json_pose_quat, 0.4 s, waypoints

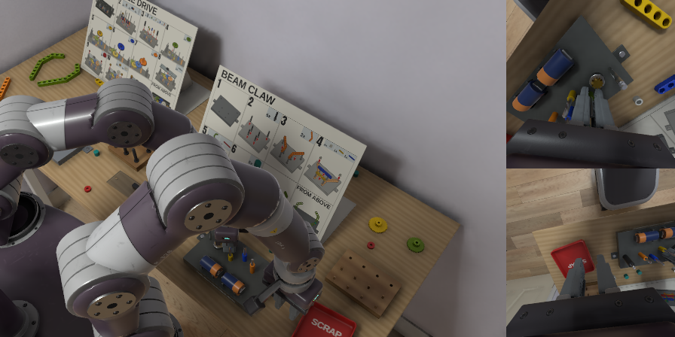R 295 -312 157, -1 1 -100, 1 100 1, 23. L 373 -90 39, 0 0 -100, 81 59 0, 10. Base. Camera -36 -496 1029, 49 40 -78, 64 -77 0
{"right": {"position": [0.295, -0.312, 0.157], "rotation": [0.003, -0.003, -1.000, -0.003], "gripper": 0.023}, "left": {"position": [0.373, -0.090, 0.039], "rotation": [0.002, -0.452, -0.892, 0.000], "gripper": 0.010}, "base": [0.000, 0.000, 0.000]}

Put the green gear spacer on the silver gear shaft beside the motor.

{"right": {"rotation": [0.003, -0.003, -1.000, -0.002]}, "left": {"position": [0.374, -0.090, 0.035], "gripper": 0.000}}
